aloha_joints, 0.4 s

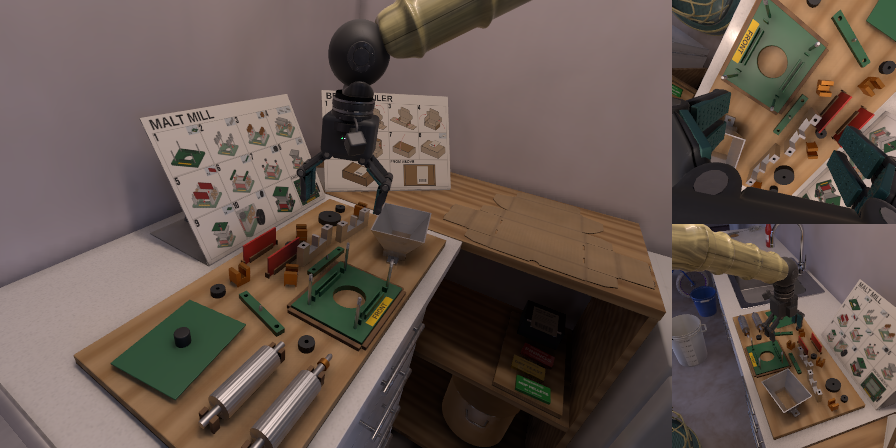R joints 144 21 26 98 -36 -60 105, 765 -184 1092, 0 1 -100, 96 29 0, 112. Torso joints 611. Base. Camera 519 312 1363, 40 -77 -50, -86 -50 9
[2.512, 0.362, 0.453, 1.702, -0.631, -1.045, 1.828, 1.00, 0.611, 0.000, 0.000, 0.000]

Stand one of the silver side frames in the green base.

[2.443, 0.358, 0.361, 1.586, -0.593, -1.016, 1.919, 1.00, 0.612, 0.000, 0.000, 0.000]
